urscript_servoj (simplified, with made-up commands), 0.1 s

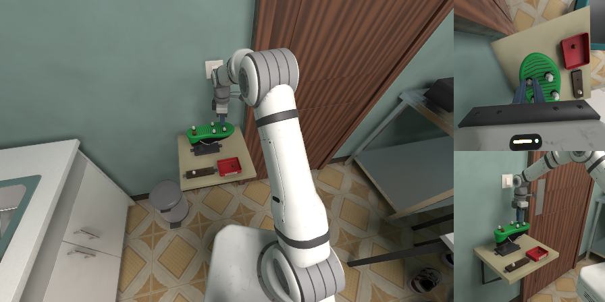R joints -26 44 81 0 56 108, 625 277 158, 0 0 -100, -99 -13 0, 13. Torso joints 425. Camera -2 161 749, 60 9 -79, 15 -99 0
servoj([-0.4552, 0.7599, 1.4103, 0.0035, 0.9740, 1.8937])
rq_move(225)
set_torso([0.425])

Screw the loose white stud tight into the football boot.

servoj([-0.4553, 0.7588, 1.4159, 0.0046, 0.9684, 2.2596])
rq_move(239)
